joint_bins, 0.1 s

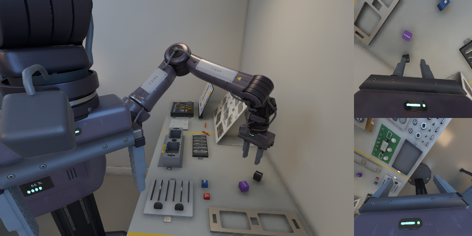R joints 166 -13 -139 70 -21 91 -159, 437 81 355, 0 0 -100, 0 -100 0, 110. L joints 7 131 -30 92 -68 39 -1, 323 609 111, 0 0 -100, -100 -3 0, 40. Torso joints 622. Base. Camera 621 86 536, -76 49 -43, 55 83 -2

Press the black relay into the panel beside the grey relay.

128 128 128 128 128 128 128 255 118 122 134 116 128 128 137 92 128 128 128 128
